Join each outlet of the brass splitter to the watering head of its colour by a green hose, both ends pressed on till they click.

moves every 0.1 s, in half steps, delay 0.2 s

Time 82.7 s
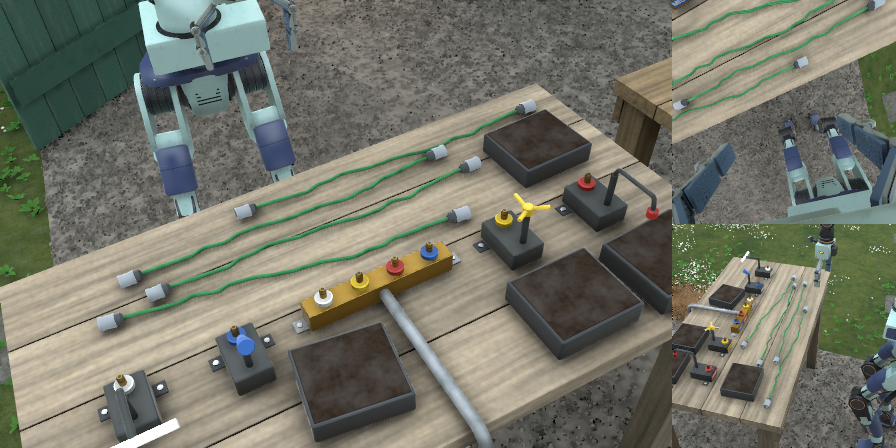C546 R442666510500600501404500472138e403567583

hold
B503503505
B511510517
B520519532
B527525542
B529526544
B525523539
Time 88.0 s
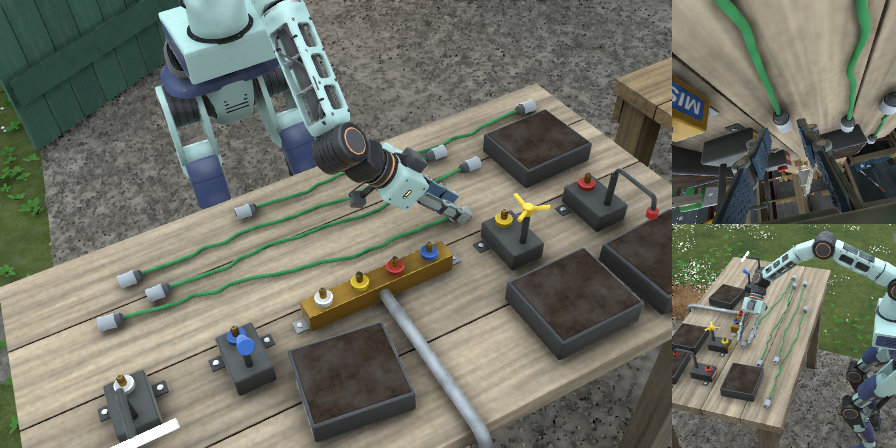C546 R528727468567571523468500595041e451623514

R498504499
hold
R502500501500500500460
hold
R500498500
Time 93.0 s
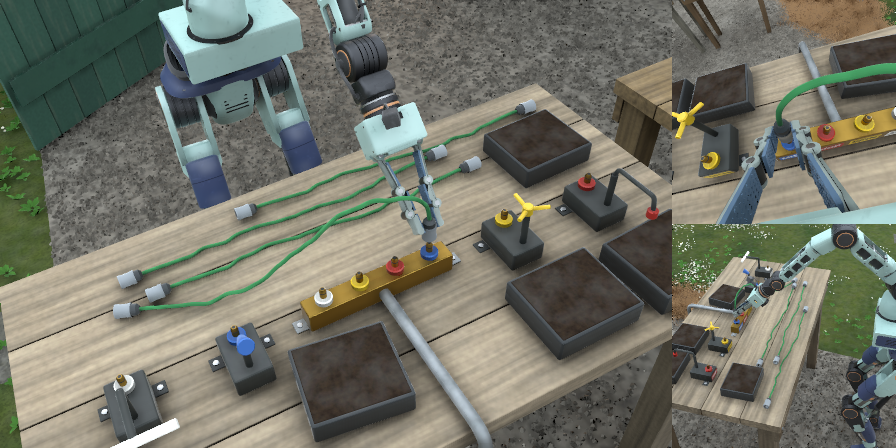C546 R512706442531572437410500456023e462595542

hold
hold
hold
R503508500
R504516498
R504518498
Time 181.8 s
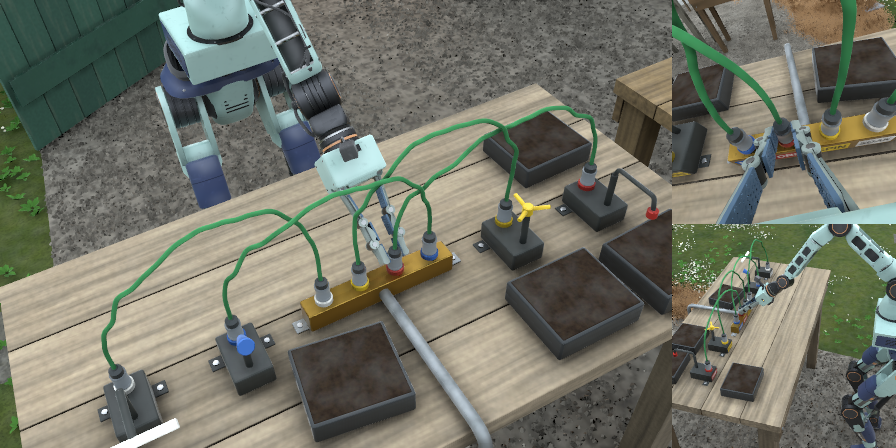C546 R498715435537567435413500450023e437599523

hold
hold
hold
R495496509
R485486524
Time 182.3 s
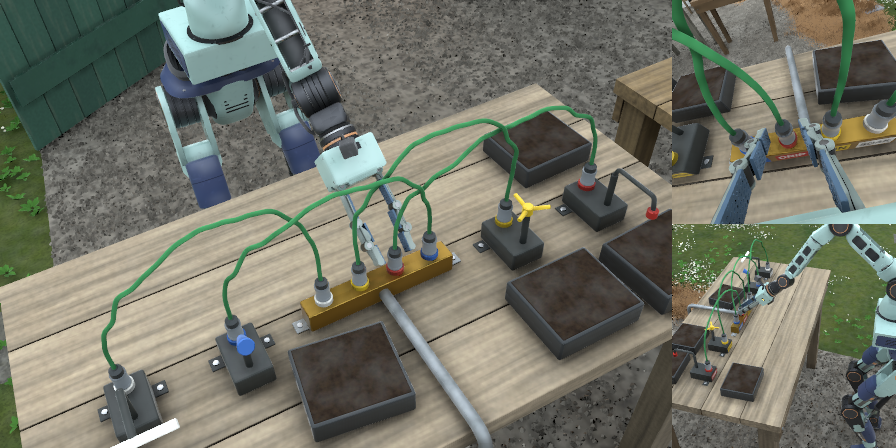C546 R498714435537566435413500450046e437599523

R475472542e473462525
R466460555e466450536
R462454565502500501514e465442549
R458452570e465442559
R460454568500500500522e468446562
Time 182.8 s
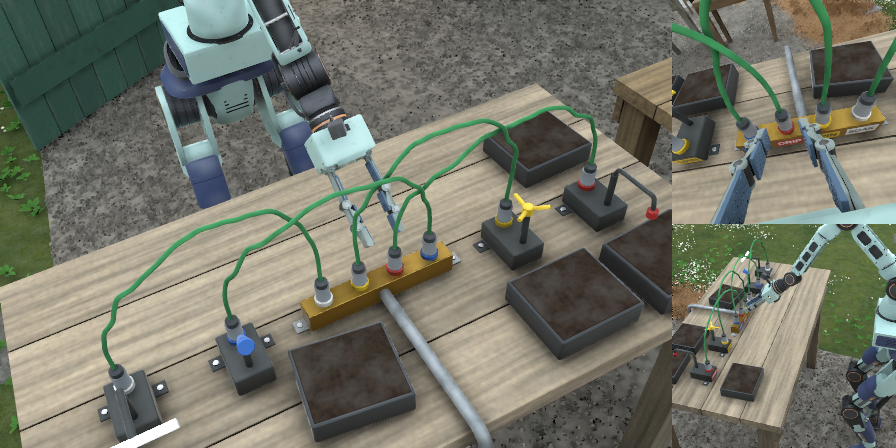C546 R491706447537566435413500450048e430588531

R465460559
R472468547
R482478532
R490488518
R495496506
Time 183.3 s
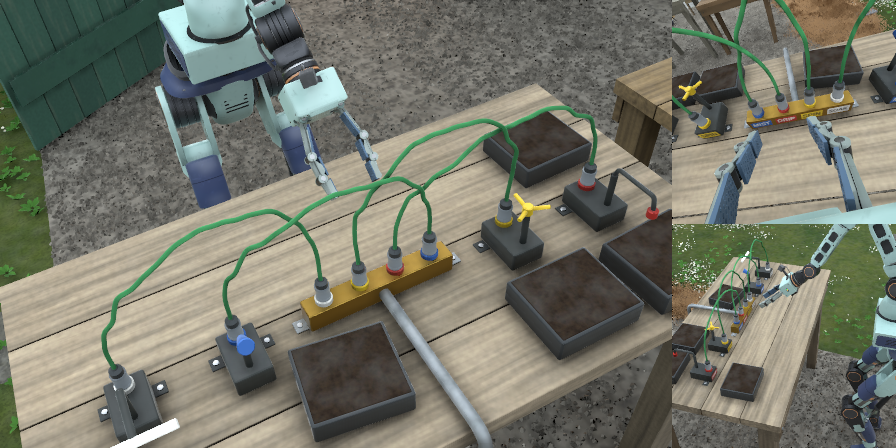C546 R483696461537566435413500450070e423577545

hold
hold
hold
R500500500
hold
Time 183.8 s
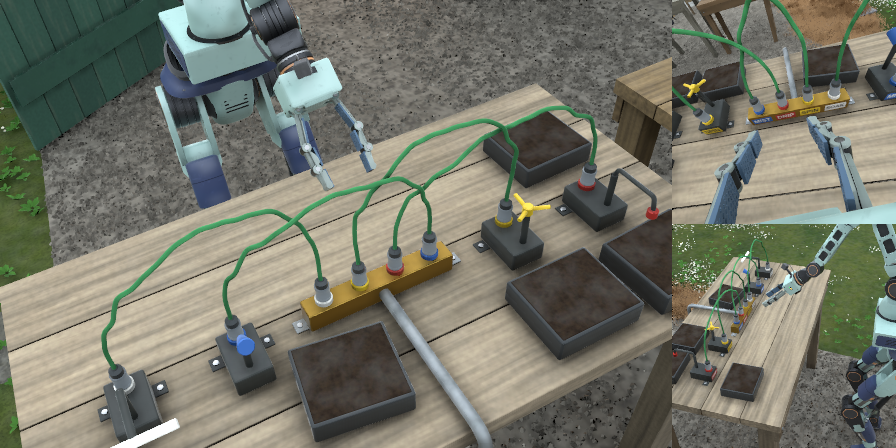C546 R482695463537566435413500450070e423576546

hold
hold
hold
hold
hold
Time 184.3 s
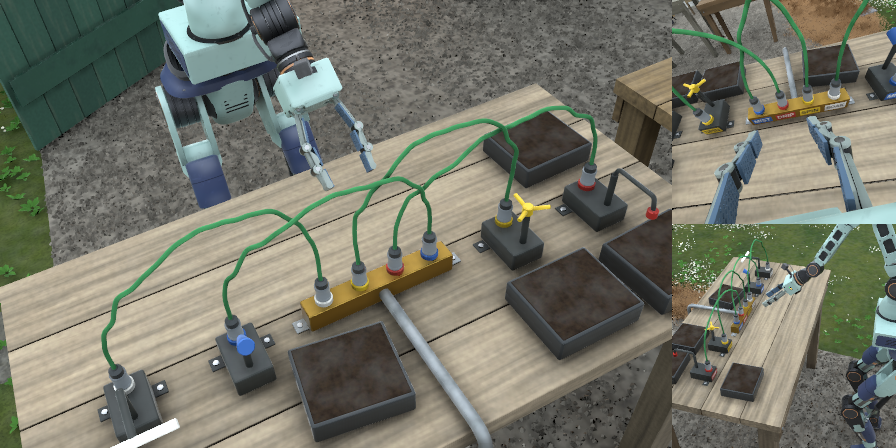C546 R482695463537566435413500450070e423576546

done
